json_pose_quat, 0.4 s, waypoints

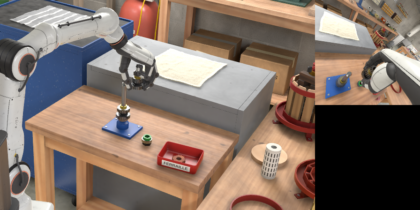R 574 -310 226, 1 -1 -100, 47 -88 1, 33, tips 21 41 176, 34 95 178, 8 96 177, -14 60 80, -31 59 72. Camera -1147 -523 1088, 88 7 -48, 11 -99 7
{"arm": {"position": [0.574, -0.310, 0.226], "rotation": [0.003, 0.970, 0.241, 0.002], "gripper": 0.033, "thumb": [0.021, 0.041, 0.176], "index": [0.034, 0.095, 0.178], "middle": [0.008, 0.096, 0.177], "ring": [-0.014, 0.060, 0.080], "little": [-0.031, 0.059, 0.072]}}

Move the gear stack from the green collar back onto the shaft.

{"arm": {"position": [0.596, -0.283, 0.256], "rotation": [0.002, 0.967, 0.254, 0.000], "gripper": 0.018, "thumb": [0.026, 0.078, 0.162], "index": [0.031, 0.075, 0.172], "middle": [0.008, 0.076, 0.170], "ring": [-0.015, 0.060, 0.079]}}
